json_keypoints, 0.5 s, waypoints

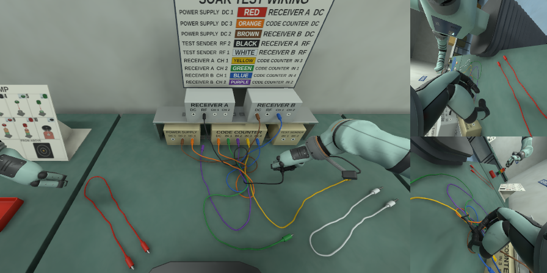R 418 -241 112, 18 0 -98, 0 100 0, 2, tips 17 29 90, 15 47 92, 6 38 53. L 334 353 201, 32 -12 -94, 34 94 0, 8, tips 15 -25 90, 14 -55 92, 5 -36 62. Base. Head 0 39. Camera 151 0 554, 68 0 -73, 0 -100 0
{"right": {"points": [396.5, -240.6, 230.3, 417.7, -251.6, 112.2, 417.6, -230.0, 112.1], "thumb": [16.6, 28.5, 90.4], "index": [15.4, 47.1, 91.9], "middle": [5.7, 38.3, 52.6]}, "left": {"points": [294.9, 367.5, 313.1, 338.6, 366.0, 200.4, 329.0, 339.5, 200.6], "thumb": [14.6, -24.7, 90.3], "index": [14.5, -54.7, 91.7], "middle": [5.3, -36.5, 62.5]}, "base": [0.0, 0.0, 0.000], "head": [0.000, 0.681]}

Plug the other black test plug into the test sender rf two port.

{"right": {"points": [396.5, -240.6, 230.3, 417.7, -250.8, 112.2, 417.6, -230.8, 112.1], "thumb": [18.3, 47.8, 79.3], "index": [20.0, 27.8, 76.9], "middle": [5.7, 37.3, 52.8]}, "left": {"points": [294.9, 365.4, 313.1, 338.7, 364.2, 200.5, 328.9, 337.3, 200.6], "thumb": [14.4, -24.7, 90.3], "index": [15.2, -55.0, 91.8], "middle": [5.1, -37.0, 62.4]}, "base": [-2.0, -81.0, -0.002], "head": [0.006, 0.679]}
